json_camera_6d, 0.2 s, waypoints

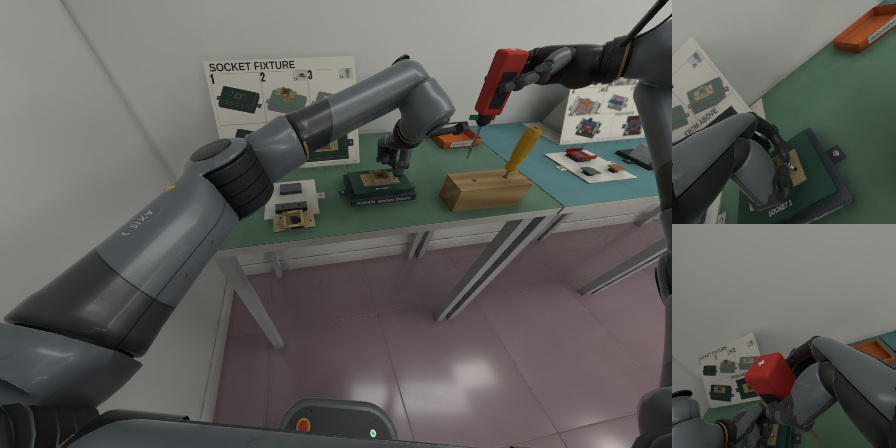R 326 -280 446, -90 31 31, 0 -70 71, 36, tips 18 19 124, 26 71 125, 6 71 124, -15 71 121. L 154 -141 606, 1 69 72, 23 70 -67, 0, tips 17 -35 108, 25 -54 110, 6 -44 69, -13 -41 61. Base. Camera 403, 0 -69 -73
{"right": {"position": [0.326, -0.280, 0.446], "rotation": [-0.439, -0.638, -0.632, 0.000, -0.704, 0.710], "gripper": 0.036, "thumb": [0.018, 0.019, 0.124], "index": [0.026, 0.071, 0.125], "middle": [0.006, 0.071, 0.124], "ring": [-0.015, 0.071, 0.121]}, "left": {"position": [0.154, -0.141, 0.606], "rotation": [0.973, -0.173, 0.154, 0.231, 0.704, -0.671], "gripper": 0.000, "thumb": [0.017, -0.035, 0.108], "index": [0.025, -0.054, 0.110], "middle": [0.006, -0.044, 0.069], "ring": [-0.013, -0.041, 0.061]}, "base": [0.000, 0.000, 0.000]}

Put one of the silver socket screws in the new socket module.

{"right": {"position": [0.326, -0.280, 0.444], "rotation": [-0.440, -0.638, -0.632, 0.000, -0.704, 0.710], "gripper": 0.021, "thumb": [0.022, 0.054, 0.113], "index": [0.024, 0.051, 0.119], "middle": [0.006, 0.059, 0.119], "ring": [-0.015, 0.066, 0.120]}, "left": {"position": [0.154, -0.139, 0.608], "rotation": [0.973, -0.173, 0.154, 0.231, 0.704, -0.671], "gripper": 0.000, "thumb": [0.018, -0.039, 0.106], "index": [0.025, -0.051, 0.107], "middle": [0.006, -0.044, 0.068], "ring": [-0.013, -0.041, 0.061]}, "base": [0.000, 0.000, 0.000]}
